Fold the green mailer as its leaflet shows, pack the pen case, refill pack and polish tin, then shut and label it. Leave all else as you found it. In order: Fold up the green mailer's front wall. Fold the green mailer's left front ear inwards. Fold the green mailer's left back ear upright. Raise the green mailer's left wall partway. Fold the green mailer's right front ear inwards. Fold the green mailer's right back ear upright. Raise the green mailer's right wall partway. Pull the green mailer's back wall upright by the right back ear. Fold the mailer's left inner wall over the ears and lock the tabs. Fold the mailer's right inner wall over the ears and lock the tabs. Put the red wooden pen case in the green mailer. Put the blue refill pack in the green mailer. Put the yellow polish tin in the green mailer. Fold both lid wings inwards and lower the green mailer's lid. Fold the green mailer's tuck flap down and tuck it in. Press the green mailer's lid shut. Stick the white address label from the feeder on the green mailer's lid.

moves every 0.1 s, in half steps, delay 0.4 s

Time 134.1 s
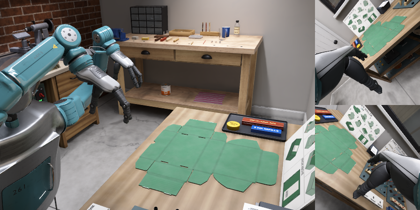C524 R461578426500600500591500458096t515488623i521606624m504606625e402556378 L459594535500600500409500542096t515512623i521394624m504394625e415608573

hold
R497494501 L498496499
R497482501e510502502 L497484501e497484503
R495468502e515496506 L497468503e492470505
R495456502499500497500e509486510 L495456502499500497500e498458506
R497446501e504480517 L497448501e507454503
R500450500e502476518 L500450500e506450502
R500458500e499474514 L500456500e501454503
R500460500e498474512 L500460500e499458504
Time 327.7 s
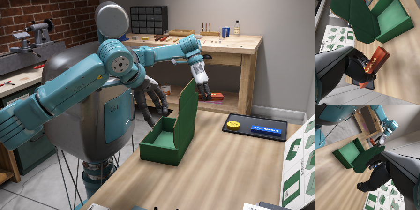C524 R493582428532594488535500594062t515508624i521585625m505585625e412569395 L538607526524595521477485596032t516478624i521432625m504431625e535576608

L451500389488452476500e438376339
L456502386485452477500e423410345
L459500385486452482500e427470351
L460500383488452487500
L464518394492458493500
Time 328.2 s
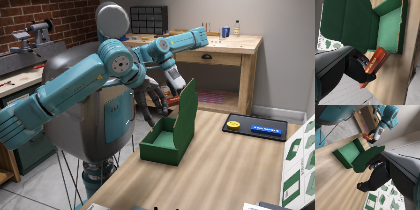C524 R493582428532594488535500594062t515508624i521585625m505585625e412569395 L513606513517592536439481577032t516478624i521432625m504431625e537554571

L474550417496468499500
L485558449498480499500e474554440
L493534478
L498510495497498501500t499489498
hold
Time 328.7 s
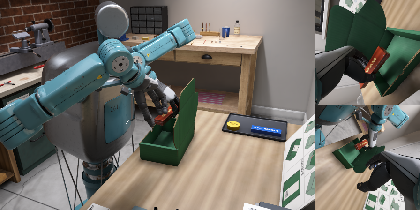C524 R493582428532594488535500594062t515508624i521585625m505585625e412569395 L502607483516592535410499544032t516478624i521432625m504431625e516545533

hold
L505522498e510526497
L508544497e516550493
L510554497e516556493
L508552497e513558494
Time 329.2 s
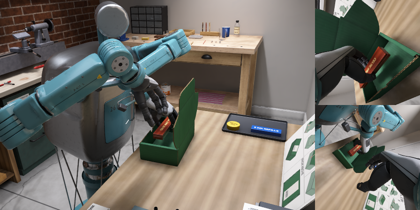C524 R493582428532594488535500594062t515508624i521585625m505585625e412569395 L500615476513593535406500535032t515478624i521432625m504431625e513552525

L503546497e510558495
L503538499e508550497
L500528500e505540498
L500520500e503526499
Le502514501
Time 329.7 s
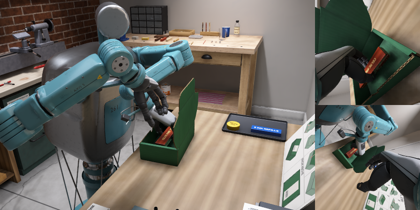C524 R493582428532594488535500594062t515508624i521585625m505585625e412569395 L502626475513593535406500535032t514478624i521432625m504431625e516564523

hold
hold
L499504502t501492499i500505499m500503499
Lt500497500i500502500m500501500
Lt500501500i500499500m500499500
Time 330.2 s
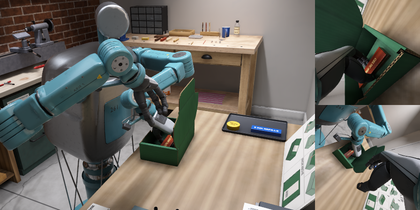C524 R493582428532594488535500594062t515508624i521585625m505585625e412569395 L502632475513593535406500535032t514478624i520432625m504431625e517573523

Lt500501500i500498500m500498500
Lt500501500i500497500m500498500
Lt500502500i500497500m500497500
Lt500505500i500492501m500493500
Lt501507500i501487501m500492500
L502502501t501504500i501485501
Li501486500
Li502489500
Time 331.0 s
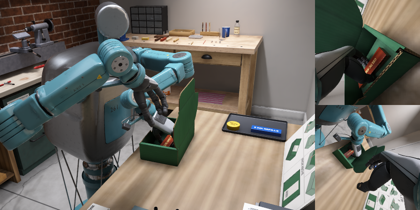C524 R493582428532594488535500594062t515508624i521585625m505585625e412569395 L502632475514593534406501535036t514481625i520431625m504429625e517573523

Lt500499500
hold
Li501497500
Li501498500
Li501499501
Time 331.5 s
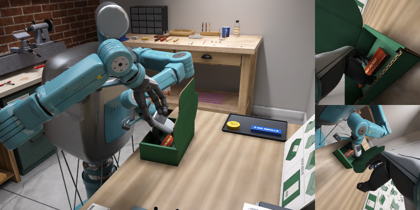C524 R493582428532594488535500594062t515508624i521585625m505585625e412569395 L502632475514593535406501535052t515486625i521418625m504421625e517573523

hold
Li501500501
L500502500i501500500
L500486500i501501500
L500466500
L500444500i500502500
L500428504502502501500i499502500e502450511
L507412522501510498500i499502500e504412527
L513408544503522499500e513386554
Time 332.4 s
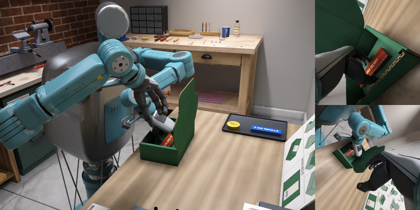C524 R493582428532594488535500594062t515508624i521585625m505585625e412569395 L502630475513593535406500535051t515486625i522418626m504421625e517573523

L521436573509538505500e528394588
L529468597516548513500e542416617
L534488610519554516500e553454634
L536494613519556518500e559494645
L536498613515556521500e555520661
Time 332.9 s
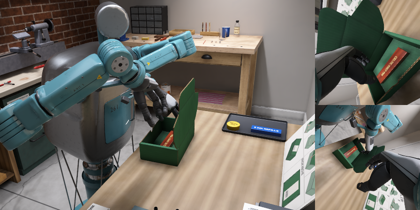C524 R493582428532594488535500594062t515508624i521585625m505585625e412569395 L504609482518592534411500546050t515486625i521420626m504421625e519554530

L536498611512554524500e541540670
L542498602510554525500e525562673
L553498589508554523500e506572666
L573500561494556510500
L591502531478556496500
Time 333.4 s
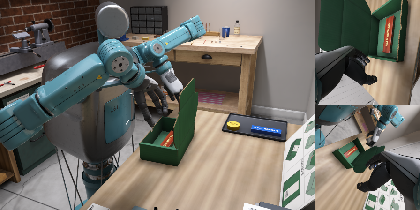C524 R493582428532594488535500594062t515508624i521585625m505585625e412569395 L514606512522590538447478582050t515486625i521420626m504421625e533545567

L605504507474554485500
L614506489475552482500
L616508472476546480500
L613510463478536479500e503522499
L607510452479526477500
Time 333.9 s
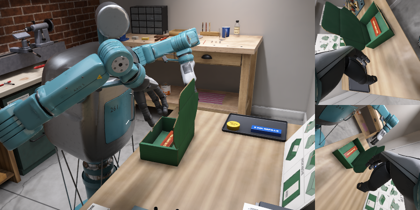C524 R493582428532594488535500594062t515508624i521585625m505585625e412569395 L532606527529594519497481598050t515486625i521420626m504421625e533563610

L603510444481518478500
L603510439489514485500
L603510435497512492500
L602508432500512496500
L598512435501512498500e531508394
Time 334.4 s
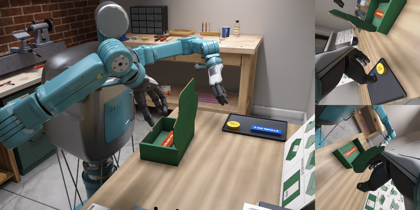C524 R493582428532594488535500594062t515508624i521585625m505585625e412569395 L563609517547587486529499596050t515486625i521420626m504421625e531573615

L582536444501508498500
L562554456501506496500
L534540474
L508514490
hold
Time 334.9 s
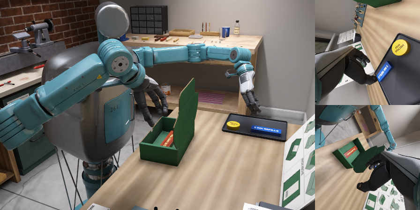C524 R493582428532594488535500594062t515508624i521585625m505585625e412569395 L591612500549584478539501592050t515486625i521420626m504421625e540577593

hold
hold
hold
hold
L499498497
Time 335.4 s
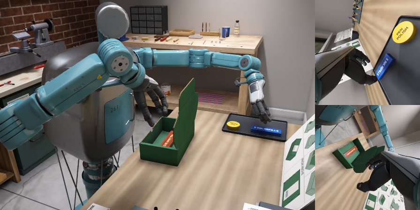C524 R493582428532594488535500594062t515508624i521585625m505585625e412569395 L597619496550584478541500591050t515486625i521420626m504421625e541582582

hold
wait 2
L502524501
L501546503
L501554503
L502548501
